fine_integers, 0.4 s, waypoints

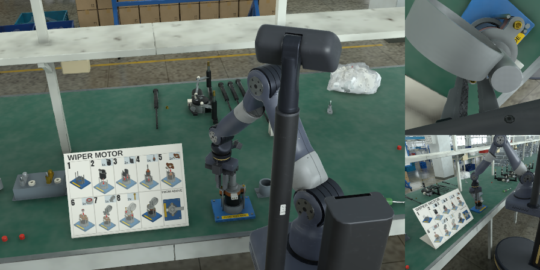R 430 217 125, 0 0 -100, -60 -80 0, 15. Base. Camera -940 446 1200, 84 -10 -53, -13 -99 -2
43014,21690,12524,29775,-9936,60,1477,0,0,0

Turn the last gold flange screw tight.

43016,21594,12565,26171,-17372,28,0,-1,8,0
